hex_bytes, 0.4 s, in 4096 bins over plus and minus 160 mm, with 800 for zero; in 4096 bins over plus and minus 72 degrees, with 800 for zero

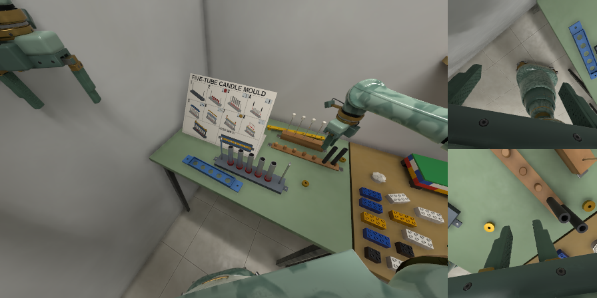R 413 426 409, 0 100 -2, 87 1 49, 30. L -362 177 313, -1 100 0, 98 1 21, 110. Base. Camera 1379, 0 74 67, 100 0 0

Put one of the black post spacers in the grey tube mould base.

779A8D81D7FE8037B3BA7800800800800800800000800800800
